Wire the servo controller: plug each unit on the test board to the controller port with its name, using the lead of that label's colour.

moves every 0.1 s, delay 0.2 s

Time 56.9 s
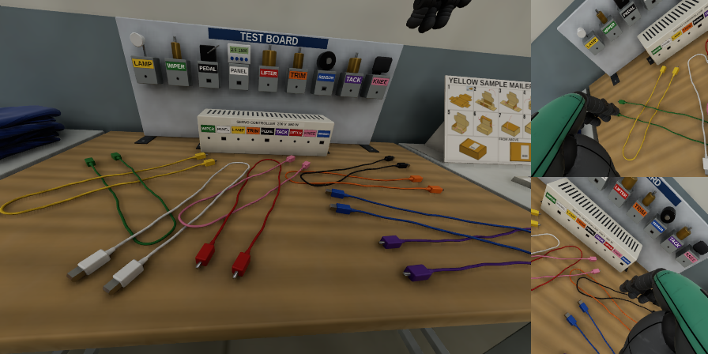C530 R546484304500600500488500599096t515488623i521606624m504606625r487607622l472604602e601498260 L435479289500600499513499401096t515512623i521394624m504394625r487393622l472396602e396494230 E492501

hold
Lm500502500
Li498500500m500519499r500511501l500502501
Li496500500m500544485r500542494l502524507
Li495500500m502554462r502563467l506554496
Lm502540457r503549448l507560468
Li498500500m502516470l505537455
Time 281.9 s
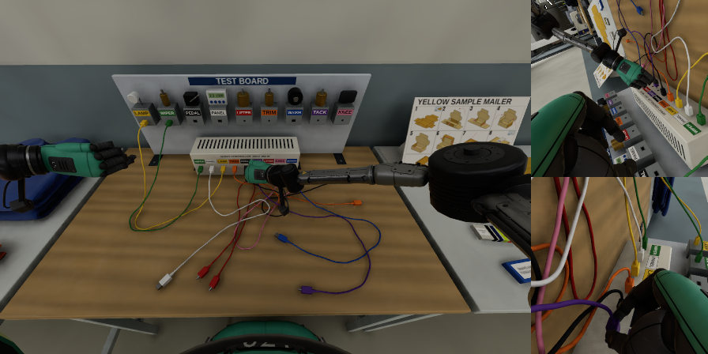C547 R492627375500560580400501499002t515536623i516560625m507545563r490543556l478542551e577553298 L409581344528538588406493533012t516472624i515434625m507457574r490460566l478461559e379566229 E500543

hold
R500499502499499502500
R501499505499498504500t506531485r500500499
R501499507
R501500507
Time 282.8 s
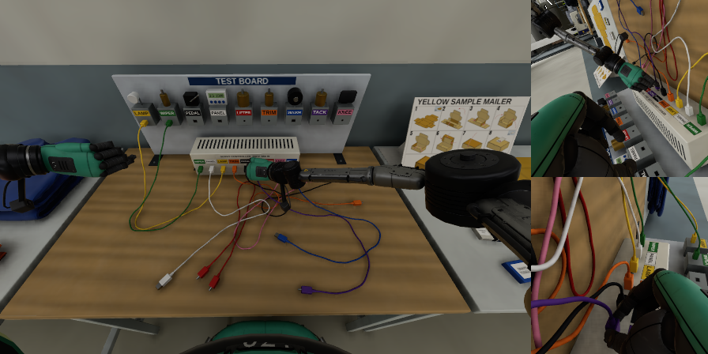C547 R492628378496561579400498497002t517536623i516560625m507545563r490543556l478542551e576555297 L409581344528537588406493533012t516472624i515434625m507457574r490460566l478461559e379566229 E500543

R501500504500500498500
R502503504
R502501505
R503497505
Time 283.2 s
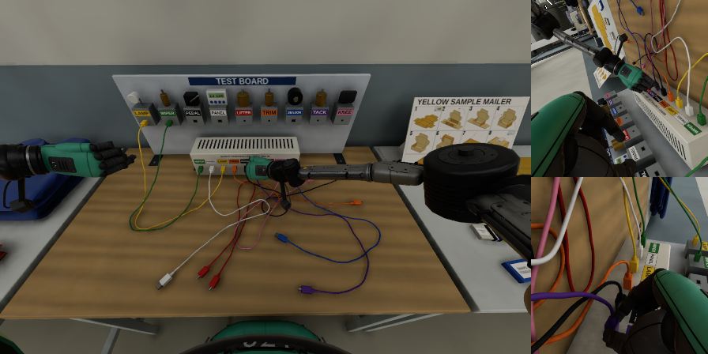C547 R492627379496561579400500495002t519535624i516560625m507545563r490543556l478542551e575554299 L409581344528537588406493533012t516472624i515434625m507457574r490460566l478461559e379566229 E500543

R503498505500500499500
Rt501531485
R502501504
hold
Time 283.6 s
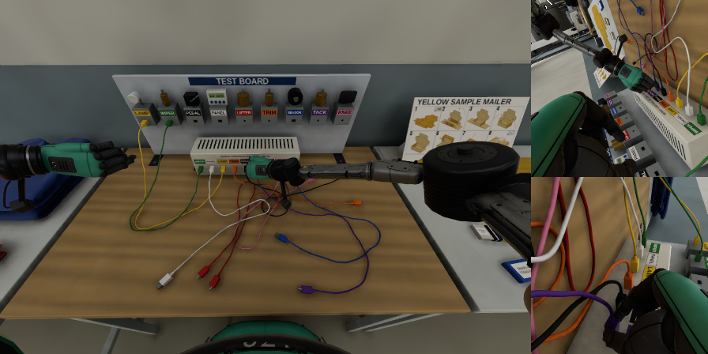C547 R492627379496561579400500495002t519536623i516560625m507545563r490543556l478542551e574553299 L409581344528537588406493533012t516472624i515434625m507457574r490460566l478461559e379566229 E500543

hold
hold
R502502506501498495500
R503503508501497490500
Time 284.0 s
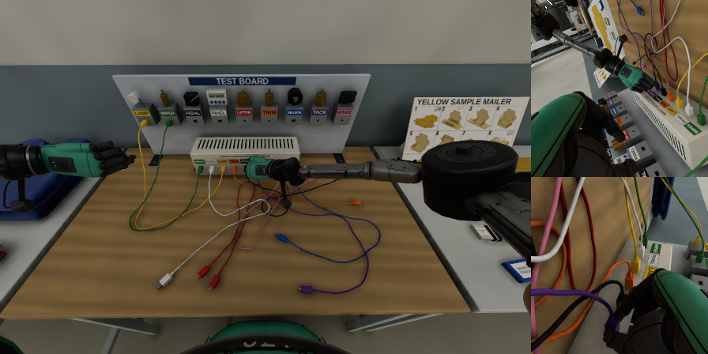C547 R492627379496561579400500495002t518536623i516560625m507545563r490543556l478542551e574553299 L409581344528537588406493533012t516472624i515434625m507457574r490460566l478461559e379566229 E500543

R504499509501498492500
R504495510500499495500
R504499510
R504503509
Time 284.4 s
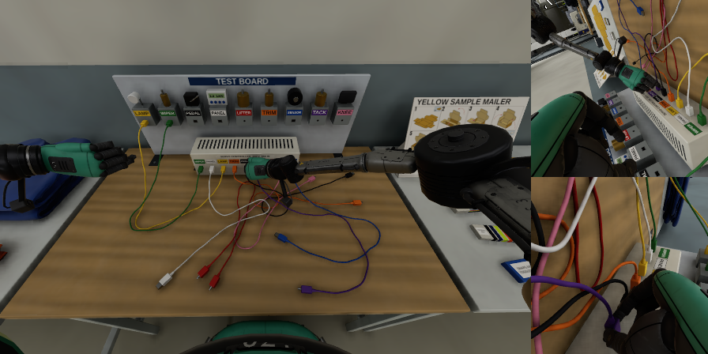C547 R492628380498561579401509491002t518536623i516560625m507545563r490543556l478542551e570548301 L409581344528537588406493533012t516472624i515434625m507457574r490460566l478461559e379566230 E500543

R504501509t500531485i506467482
R504497508
hold
R504501506
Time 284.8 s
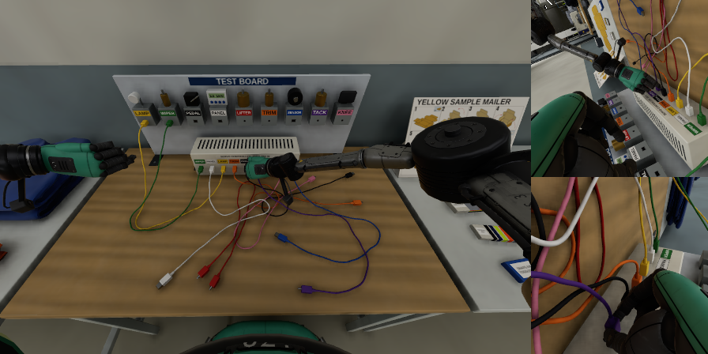C547 R492628380499562579401511490002t518536623i516560625m507545563r490543556l478542551e569546302 L409581344528537588406493533012t516472624i515434625m507457574r490460566l478461559e379566230 E500543

hold
hold
R503500506
hold
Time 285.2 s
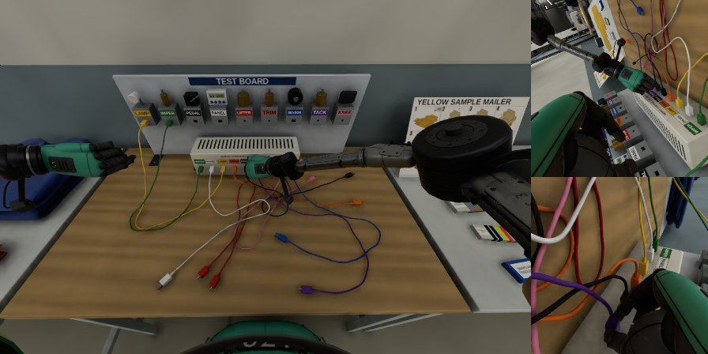C547 R492627380499562579401511490002t517536623i516560625m507545563r490543556l478542551e569546302 L409581344528537588406493533012t516472624i515434625m507457574r490460566l478461559e379566230 E500543

Rt500524490i504474488
R502500503t500508497i501491497
R500500501500500500500t500499500i499500500
R500500501t500499500i499501500
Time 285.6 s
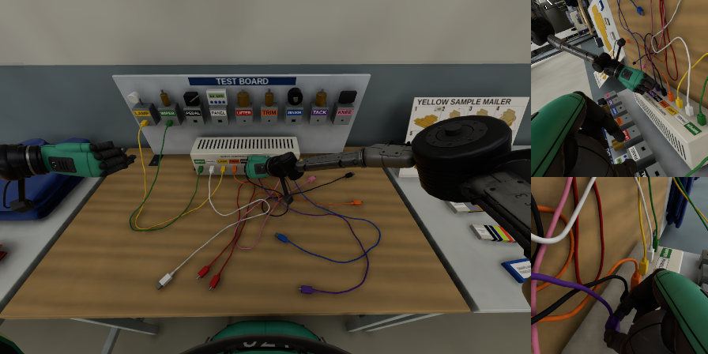C547 R492627381499561579401511490002t517536623i517560625m507545563r490543556l478542551e569546302 L409581344528537588406493533012t516472624i515434625m507457574r490460566l478461559e379566230 E500543

Rt500499500i500502500
Rt500499500i500502500
R500498499t500497500i500502500
R500492492i500502500
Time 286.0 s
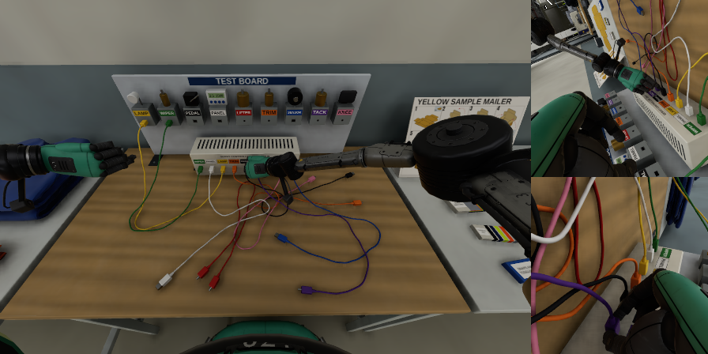C547 R492627380498562579401511489005t517533624i516562625m507545563r490543556l478542551e569545301 L409581344528538588406493533012t516472624i515434625m507457574r490460566l478461559e379566229 E500543

R501486485t500497500i500501500m500500501r500500501l500500501
R501483479500501500500t499497500m500499505r500500503l500498504
R499483474500502501500m500500506r500499504l500499503e513480498
R498485465500504502500t498499500i499501500m500500503r500498506l501498505e514483497
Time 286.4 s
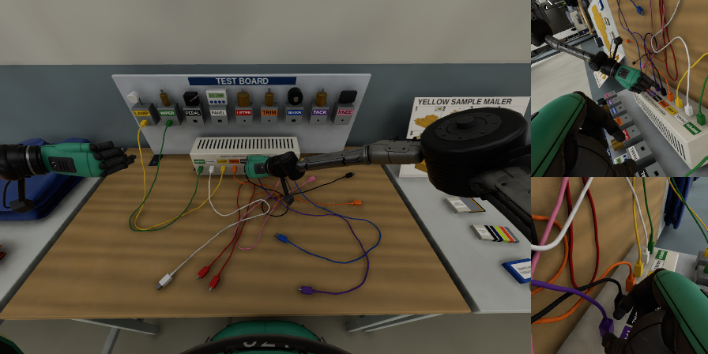C547 R492625378499561579401511490009t517531624i516565625m507545563r490543556l478542551e571542301 L409581344528538588406493533012t516472624i515434625m507457574r490460566l478461559e379566229 E500543

R499487457501505502500m500498504r500499504l500500503
R499488457501505502500m500498504r500501503l500500503
R499489463501505502500m500500505r500500502l500500502
R499494478m500500502r500500502
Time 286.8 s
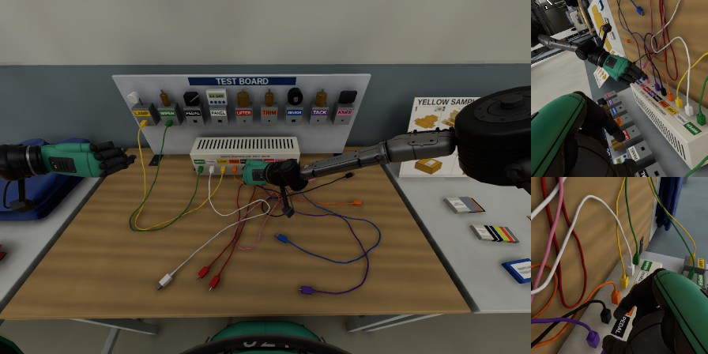C547 R492618362501561579401509495011t515528624i515566625m507544569r490541562l478540556e578535300 L409581344528537588406493533012t516472624i515434625m507457574r490460566l478461559e379566229 E500543

Rm500501502l501500501
Rr500499501l501500501
Rr500499501
Rr500499501l500499501
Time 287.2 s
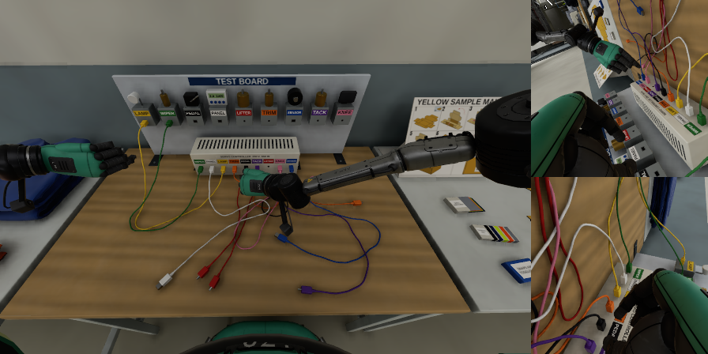C547 R492615352504560580400507499011t515528624i515566625m507543573r490541564l478540558e582535299 L409581344528537588406493533012t516472624i515434625m507457574r490460566l478461559e379566229 E500543

B496497498
B489491494
B481485490
B474480486
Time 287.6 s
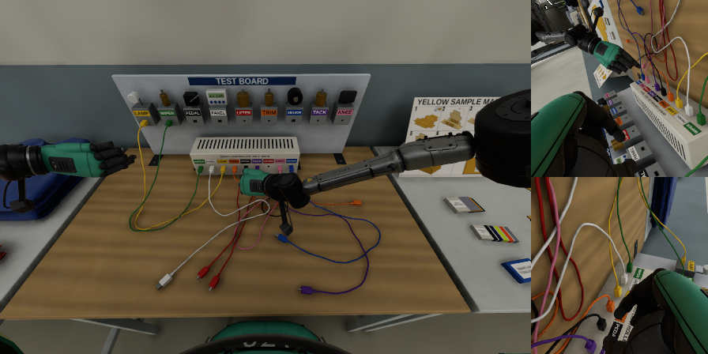C547 R492615352504560580400507499012t515528624i515566625m507544574r490540566l478539559e582534298 L409581344528538588406493533012t516472624i515434625m507457574r490460566l478461559e380566229 E500543

B468476483
B463472480
B458469478
B455466476
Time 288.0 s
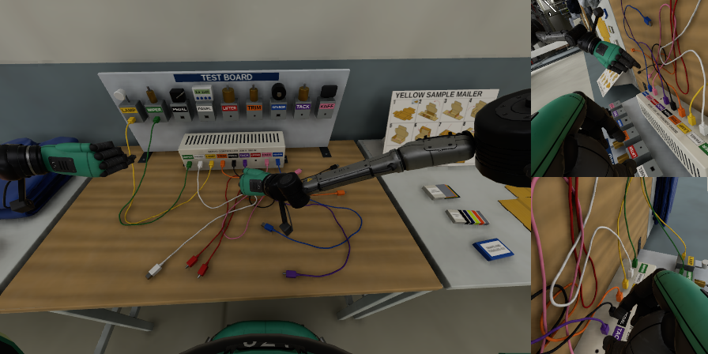C547 R492615352504560580400507499012t515528624i515566625m507544574r490540566l478539560e582534299 L409581344529538588406493533012t516472624i515434625m507457574r490460566l478461559e379566229 E500543

B454465475
B455466475
B456467477
B459469478
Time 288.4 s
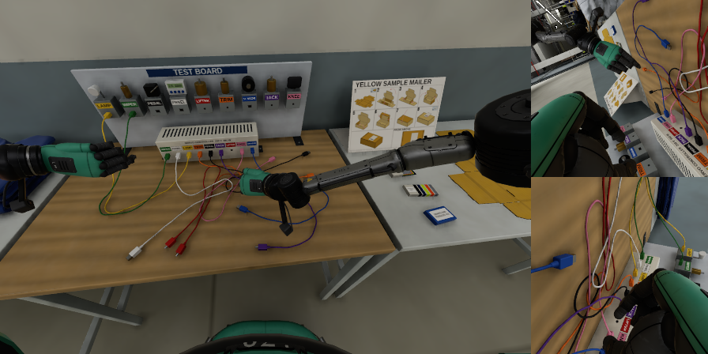C547 R492615352504560580400507499012t515528624i515566625m507544574r490540566l478539560e582534299 L409581344528538588406493533012t516472624i515434625m507457574r490460566l478461559e379566229 E500543

B463472480
B468476483
B474480486
L499501502500500500500 B481485490
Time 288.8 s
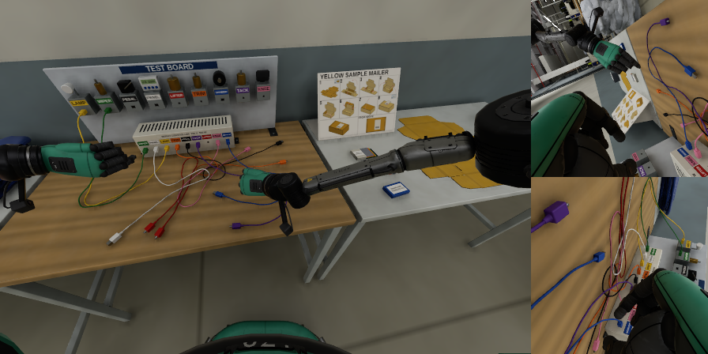C547 R492615353504560580400507499012t515528624i515566625m507544574r490540566l478539560e581535299 L409581344528537588406493533012t516472624i515434625m507457574r490460566l478461559e379566230 E500543

B489491494
hold
hold
hold
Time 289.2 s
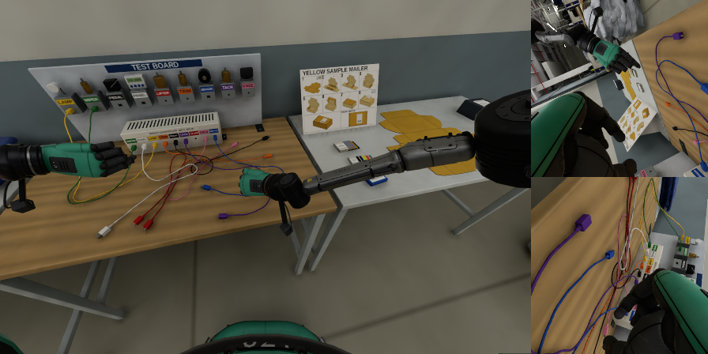C547 R491615353503560580400507499012t515528624i515566625m507544574r490540566l478539560e581535300 L409581344528537588406493533012t516472624i515434625m507457574r490460566l478461559e378566230 E500543

L499500500
hold
hold
hold
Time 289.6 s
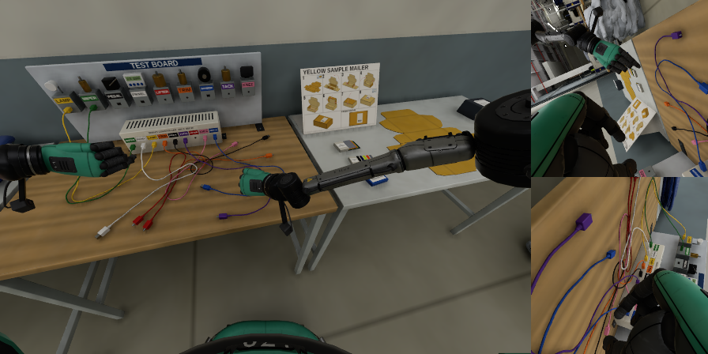C547 R492615352504560580400507499012t515528624i515566625m507544574r490540566l478539560e582534298 L409582344528538588406493533012t516472624i515434625m507457574r490460566l478461559e380566229 E500543

hold
R514495499501499500500 L500503500500495500500t500502500i500498500
R529490498502497500500 L501504498501489500500
R542486496503495501500 L503504496501485500500
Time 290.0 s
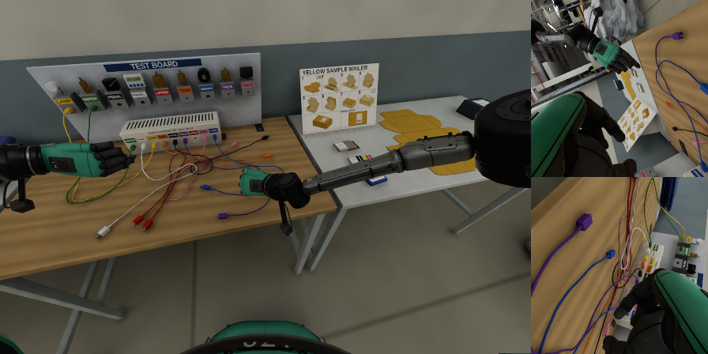C547 R492615353504560580400507499012t515528624i515566625m507544574r490540566l478539560e581535299 L409581344528537588406493533012t516472624i515434625m507457574r490460566l478461559e379566229 E500543

R548484496504495501500 L503505496501482499500
R550484496504495501500 L502507496501481499500e505504475
R550484497503495501500 L501507497502481500500e503499477
R550483497503495501500 L501507497502481500500
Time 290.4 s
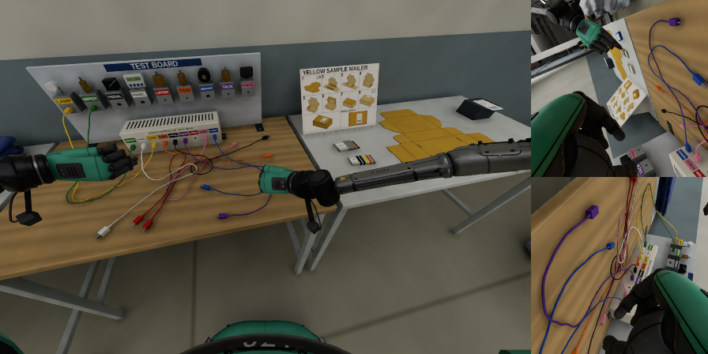C547 R508609351498557582400506494012t515528624i515566625m507544574r490540566l478539560e598533290 L408584343510537593401493513015t515474624i515432625m507456574r490460566l478461559e381569221 E500543

R550484497504495500500 L501507497501481499500
R546485497504495500500 L502506497501483499500
R541487497503495500500 L503505498501485499500
R539487498503496501500 L502505498501485499500e510515493
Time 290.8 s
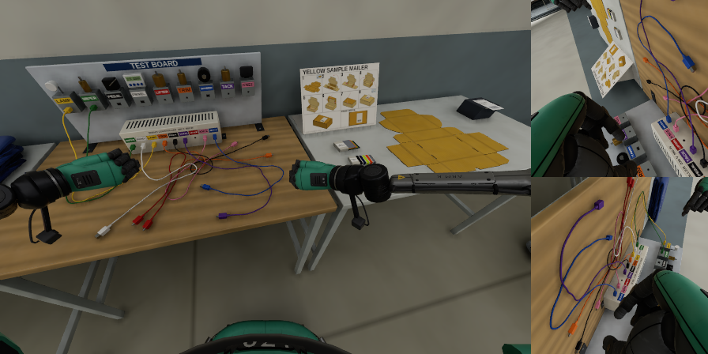C547 R527603350492553585401506487012t515528624i515566625m507544574r490540566l478539560e617532271 L408586342486535593401494487015t515474624i515432625m507456574r490460566l478461559e382567212 E500543

R544486499503496501500 L501506499501484499500e532550492
R549484498503495500500 L501507499501481499500e545562495
R551483497503495500500 L502507499501480499500e551558499
R551484497504495501500 L502507499502481499500e556552503
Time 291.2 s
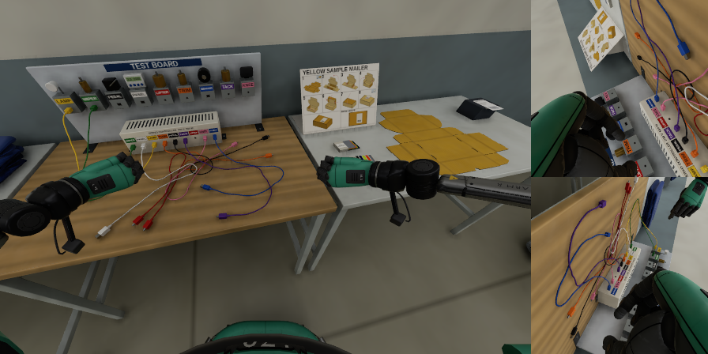C547 R547596349485547587402506480012t515528624i515566625m507544574r490540566l478539560e626535254 L408590341463534586408496462015t515474624i515432625m507456574r490460566l478461559e387573209 E500543

R551483498504495501500 L501506499501481499500
R550484498504495501500 L500507499501480499500
R548484498504495501500 L501507500501480498500
R543486499503495500500 L501508499501481498500e550519511
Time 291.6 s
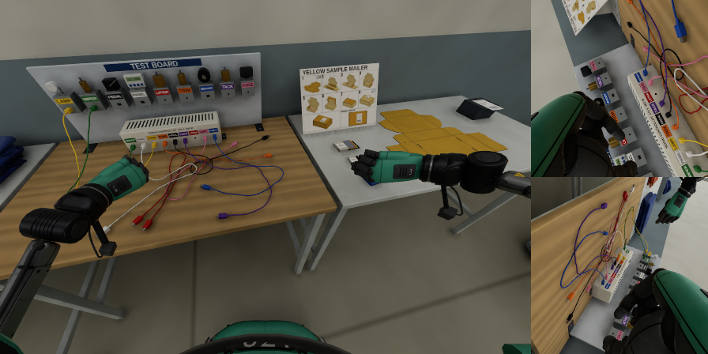C547 R569588347477542588404506472012t515528624i515566625m507544574r490540566l478539560e629536239 L408593340440534573422499437015t515474624i515432625m507456574r490460566l478461559e410596210 E500543

R534488499502496500500 L501507499500481499500e537511511
R523491500502498500500 L500507500500481499500e530508512
R511496501 L499507500501481498500e525506513
R502499501500500500500 L499507500501481498500e519505514
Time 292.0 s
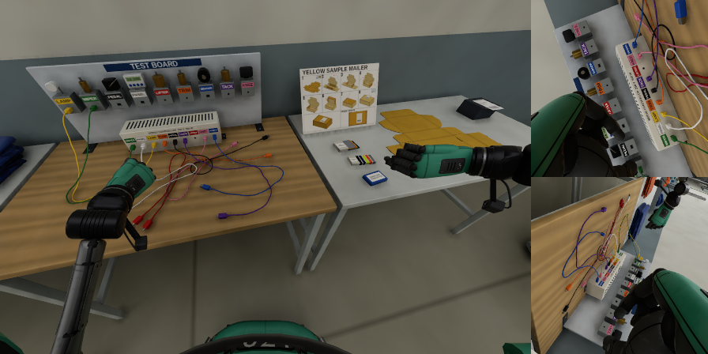C547 R587582346471538588406507466012t515528624i515566625m507544574r490540566l478539560e629537234 L407596339423535553444501417015t515474624i515432625m507456574r490460566l478461559e431605215 E500543

L500506500501481499500e513503517
L500507500500481498500e507502519
L499507500500481498500e501502521
L499506500501481498500e497501523
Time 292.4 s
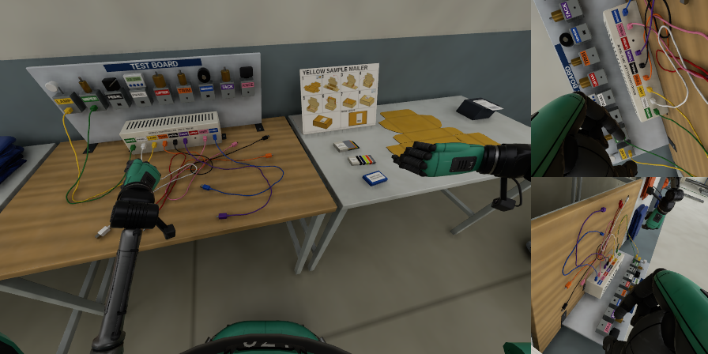C547 R590581346470537588407507465012t515528624i515566625m507544574r490540566l478539560e629537234 L407599338412537530469504405015t515474624i515432625m507456574r490460566l478461559e440607222 E500543

L499506500501481498500e494500525
L499506500501481497500e493498527
L499507500500481497500e492497528
L499507500500481497500e491495529
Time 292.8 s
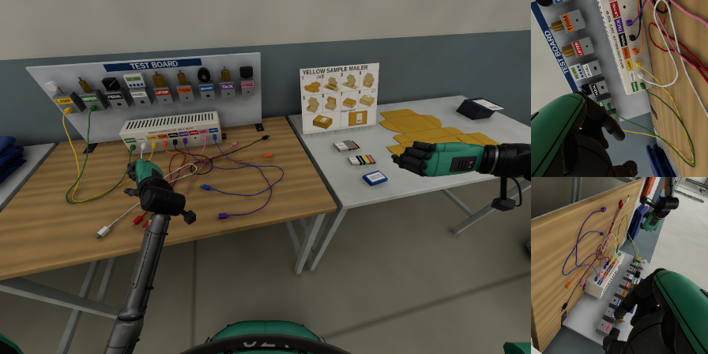C547 R590581346470537588407507465012t515528624i515566625m507544574r490540566l478539560e629537234 L407602337408539504498506400015t515474624i515432625m507456574r490460566l478461559e439607231 E500543

L498507500500481497500e491494530
L498506500501481497500e492492530
L498506500501481497500e499493528
L498506500500481496500e509493526
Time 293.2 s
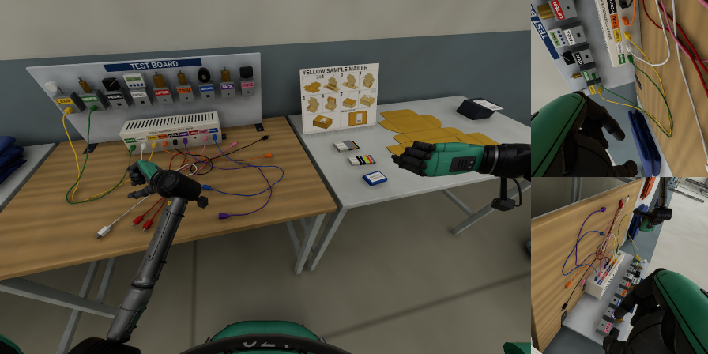C547 R590581346470537588407507465012t515528624i515566625m507544574r490540566l478539560e629537234 L406605336412543479526506404015t515474624i515432625m507456574r490460566l478461559e435605244 E500543

L498507500500481496500
L498506500501482496500
L497507499501482496500
L496506499500481496500
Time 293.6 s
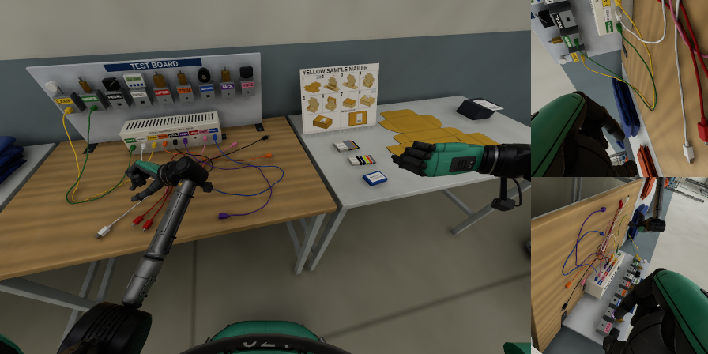C547 R590581346470537588407507465012t515528624i515566625m507544574r490540566l478539560e629537234 L406608335424548455553505415015t515474624i515432625m507456574r490460566l478461559e438602255 E500543

L497506499500481496500
L497506499501482496500e512488522
L497507499501482496500
L497507499500482496500
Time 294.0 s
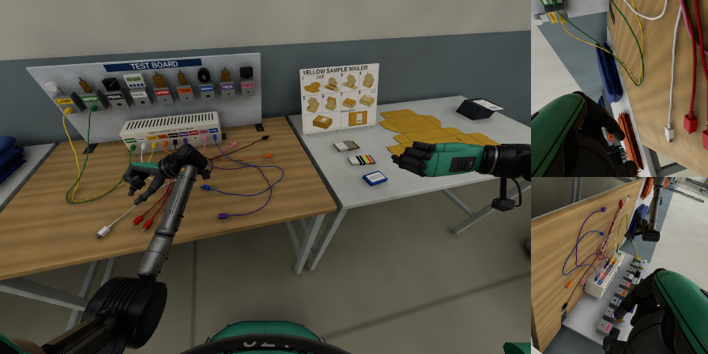C547 R590581346470537588407507465012t515528624i515566625m507544574r490540566l478539560e629537234 L405611334443552437575502434015t515474624i515432625m507456574r490460566l478461559e442598265 E500543

L496506499500482496500
L496506499501482496500e507483521
L496506499501482496500e512482521
L498510499500485496500e509483518
